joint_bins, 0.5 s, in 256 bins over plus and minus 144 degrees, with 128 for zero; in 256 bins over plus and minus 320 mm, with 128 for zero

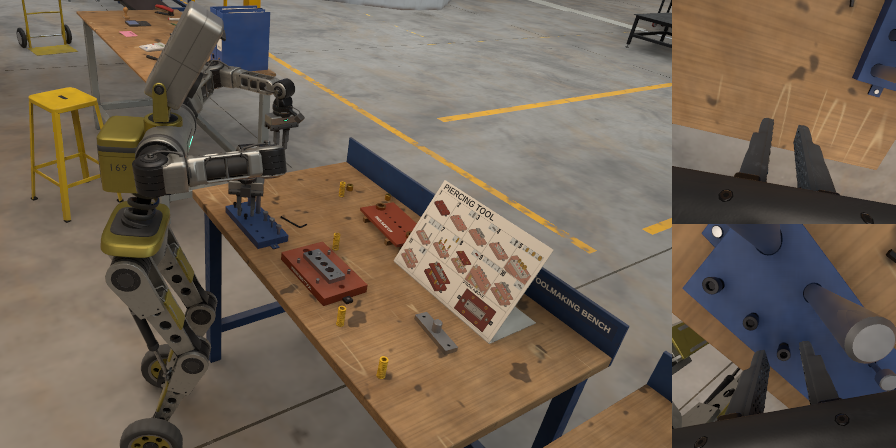R joints 94 -14 -110 96 -88 69 21, 267 126 52, 0 -1 -100, 100 -3 0, 31. L joints 118 77 -112 113 -82 93 -25, 375 359 192, 0 0 -100, -87 -50 0, 22. Torso joints 417. Base. Camera 322 -1542 1032, 13 85 -51, 99 -9 10

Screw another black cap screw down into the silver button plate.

128 128 128 128 128 128 128 0 128 128 128 128 128 128 128 50 128 128 128 128
